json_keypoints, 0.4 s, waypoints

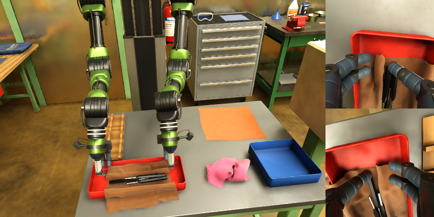R 739 -94 908, -5 0 -100, -100 -1 5, 25, tips 0 -21 145, 12 21 146, -12 21 146. L 706 147 907, -5 -1 -100, 99 11 -5, 25, tips 0 21 145, 12 -21 146, -12 -21 146. Base. Camera 1353 162 1560, -84 -4 -54, -3 100 -4
{"right": {"points": [744.7, -93.4, 1028.2, 761.1, -93.3, 907.2, 716.0, -93.8, 909.5], "thumb": [0.0, -20.9, 145.4], "index": [11.5, 21.4, 146.4], "middle": [-11.5, 21.4, 146.4]}, "left": {"points": [712.2, 147.7, 1027.0, 728.6, 149.5, 906.1, 683.9, 144.6, 908.3], "thumb": [0.0, 21.1, 144.6], "index": [11.5, -21.2, 146.1], "middle": [-11.5, -20.9, 146.0]}, "base": [0.0, 0.0, 0.000]}

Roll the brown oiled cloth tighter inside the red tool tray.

{"right": {"points": [748.7, -93.1, 1018.1, 761.0, -93.1, 896.9, 719.0, -93.5, 899.9], "thumb": [0.0, -21.1, 145.7], "index": [11.5, 19.4, 146.1], "middle": [-11.5, 19.3, 146.1]}, "left": {"points": [716.5, 147.7, 1016.2, 727.9, 149.3, 895.1, 688.2, 145.0, 897.9], "thumb": [0.0, 17.5, 144.6], "index": [11.5, -16.8, 146.1], "middle": [-11.5, -17.5, 146.0]}, "base": [0.0, -0.2, 0.000]}
